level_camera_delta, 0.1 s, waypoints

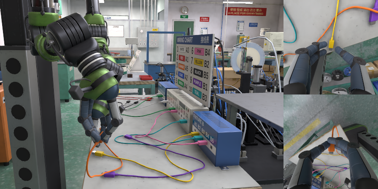R -94 211 519, -1 100 1, -93 -1 37, 1, tips 0 -10 143, 12 1 142, -12 16 147. L -137 327 759, -1 100 1, -35 1 -94, 20, tips 0 19 145, 12 -18 146, -12 -18 146. Base. Camera 383, 0 22 98, 100 0 0

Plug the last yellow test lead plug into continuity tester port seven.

R500500500500499500499t500515493i500496498m500480491 L495520500500501500507t500503500i500496500m500496500 B500500500
